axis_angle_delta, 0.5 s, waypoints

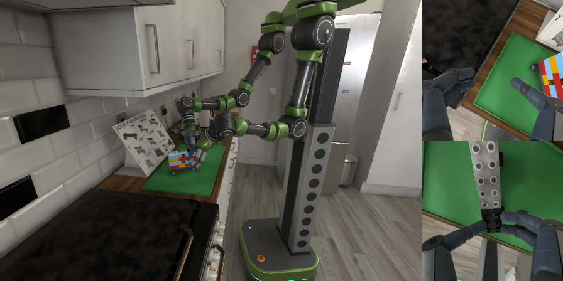R 580 98 1032, -1 3 -100, 28 -96 -3, 20, tips 0 -18 126, 12 20 129, -12 19 130. L 583 297 1059, 58 8 -81, 14 -99 0, 60, tips 0 39 137, 12 -38 138, -12 -38 138. Base. Camera 558 1092 1460, -8 -93 -35, -100 9 0

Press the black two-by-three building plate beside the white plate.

right position: -1.3 -0.7 3.2; rotation: 0.50 -0.86 0.09 6.1; gripper: 5.9; thumb: 0.0 -2.1 1.2; index: 0.0 1.8 0.9; middle: 0.0 1.9 0.9
left position: -0.1 0.0 0.1; rotation: 0.27 -0.96 0.03 0.1; gripper: 6.0; thumb: 0.0 0.0 0.0; index: 0.0 0.0 0.0; middle: 0.0 0.0 0.0
base: 0.0 0.0 0.0
